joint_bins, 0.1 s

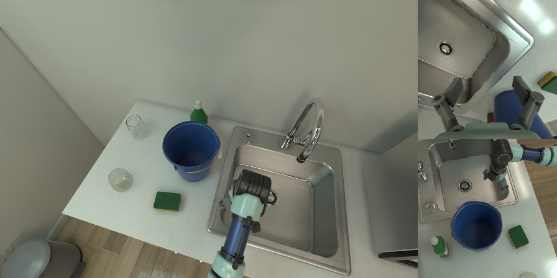R joints 5 21 90 5 -105 142, 485 -19 93, 12 8 -99, -57 82 -1, 96. Torso joints 513. Camera 267 19 792, 52 15 -84, 28 -96 0

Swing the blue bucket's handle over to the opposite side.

128 128 130 131 130 116 255 128
